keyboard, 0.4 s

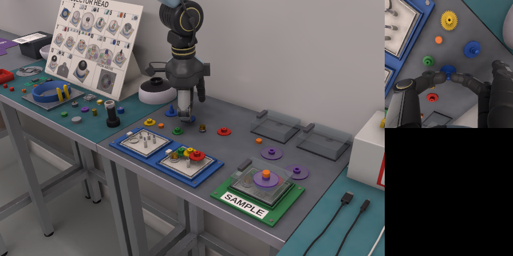R -37 520 933, 0 100 5, 11 -5 99, 6, tips 0 -17 158, 30 105 172, 0 13 160, -30 100 174. Camera 1348, -2 52 86, 100 5 0

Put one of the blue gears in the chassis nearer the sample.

> d1 r39 s58 x6 index 0 -4 1 ring 0 -4 2
